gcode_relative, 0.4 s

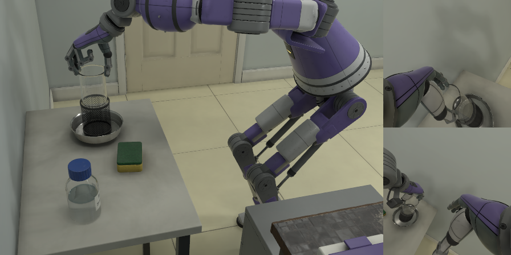R 581 -25 374, 0 0 -100, 100 0 0, 96, tips 15 -12 123, 21 106 124, 4 106 125, -13 107 122. L 690 130 205, 4 0 -100, -93 36 -4, 64, tips 15 -8 124, 23 -86 125, 6 -86 125, -10 -43 56. Camera 740 1205 716, -25 -80 -55, -96 27 4

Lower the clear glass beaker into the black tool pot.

T2 G91 G1 X0.2 Y-0.1 Z-35.8 A0.0 B0.0 C0.0 S49.1
